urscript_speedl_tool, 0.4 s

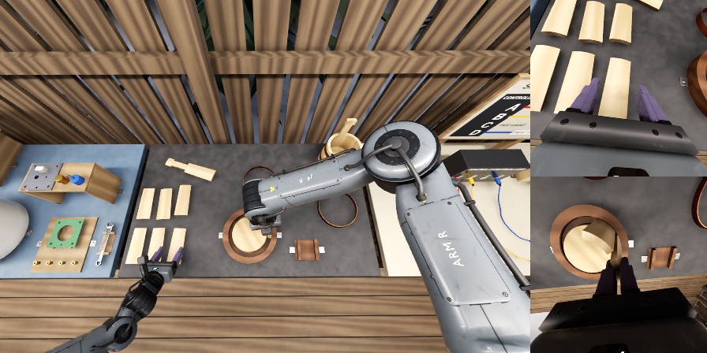R 8 747 143, 8 100 1, 99 -8 13, 13. L -363 853 64, 2 68 73, 100 0 -2, 66. Base. Head 0 66. Camera 1713, 0 91 41, 100 0 0

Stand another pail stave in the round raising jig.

speedl(in_tool([0.007, -0.007, 0.034, 0.02, 0.00, -0.09]), a=5) # right
rq_move(255) # right
speedl(in_tool([-0.037, 0.000, 0.073, 0.00, 0.00, 0.00]), a=5) # left
rq_move(76) # left
set_base([0.000, 0.000, 0.000])
set_head([0.00, 0.00])
